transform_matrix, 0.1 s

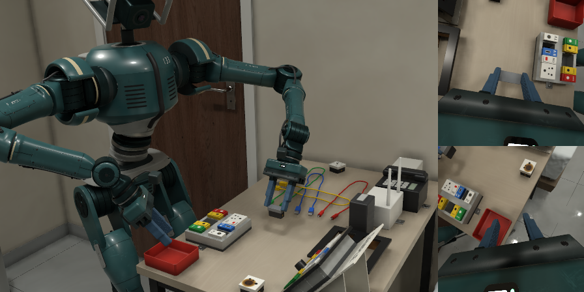R 402 -205 127, 37 44 -82, 76 -65 -1, 50. L 461 135 94, 7 -54 -84, -99 -13 0, 43. Base. Camera 1262 -824 691, -69 65 -32, 70 71 -6
right matrix: 0.532 0.763 0.366 0.402 0.621 -0.646 0.444 -0.205 0.575 -0.009 -0.818 0.127; gripper: 0.050
left matrix: 0.109 -0.992 0.070 0.461 -0.834 -0.129 -0.536 0.135 0.540 0.000 -0.841 0.094; gripper: 0.043
base: 0.000 0.000 0.000

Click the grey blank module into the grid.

right matrix: 0.532 0.763 0.366 0.403 0.621 -0.646 0.443 -0.205 0.575 -0.008 -0.818 0.127
left matrix: 0.130 -0.988 0.085 0.431 -0.827 -0.155 -0.541 0.090 0.548 0.000 -0.837 0.094; gripper: 0.034
